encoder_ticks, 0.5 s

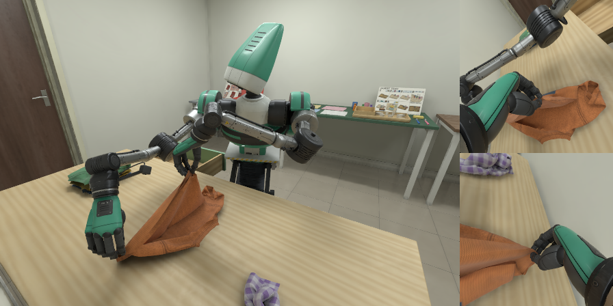R joints 74 25 -27 53 55 -74 -27, 722 -260 853, -1 0 -100, 85 52 -1, 2, tips 16 41 122, 20 58 125, 4 58 125, -12 52 122, -28 55 110. L joints 90 2 -61 77 88 -84 -27, 470 -158 961, -1 5 -100, 15 99 5, 0, tips 15 -44 123, 21 -56 126, 4 -54 124, -13 -50 122, -27 -52 109. Torso joints 173. Base. Camera 1064 102 1286, -90 -19 -38, -21 98 -1
2887,2338,1739,2652,2668,1206,1741,2,16,41,122,20,58,125,4,58,125,-12,52,122,-28,55,110,3076,2068,1353,2923,3044,1090,1735,0,15,-44,123,21,-56,126,4,-54,124,-13,-50,122,-27,-52,109,173,0,0,2048

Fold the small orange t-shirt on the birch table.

2891,2354,1718,2661,2691,1208,1747,0,17,52,118,20,49,122,4,54,123,-12,53,122,-28,55,110,3152,2000,1242,2871,3083,1167,1800,0,17,-54,118,20,-46,122,4,-51,123,-13,-51,122,-27,-52,109,174,0,0,2048
